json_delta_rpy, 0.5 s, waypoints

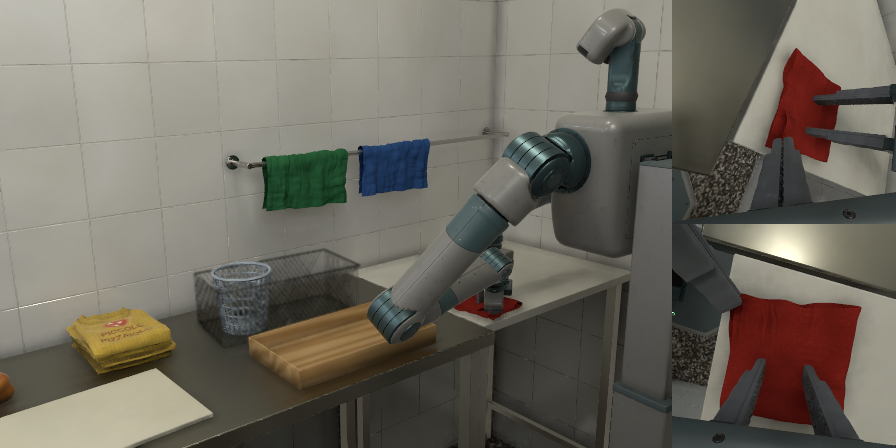R 487 -63 15, 0 -1 -100, 98 19 0, 49. L 400 5 34, 49 -51 -71, 49 -51 71, 1. Base. Camera -841 1286 710, 83 -51 -24, -53 -85 -2

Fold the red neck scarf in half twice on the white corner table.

{"right": {"position": {"x": 0.4, "y": -0.5, "z": -1.1}}, "left": {"position": {"x": 2.5, "y": -2.3, "z": 4.3}, "rotation": {"roll": -0.3, "pitch": 0.1, "yaw": -0.1}, "grip": 0.11}, "base": {"forward": 0.0, "left": -0.1, "turn_left": 0.0}}
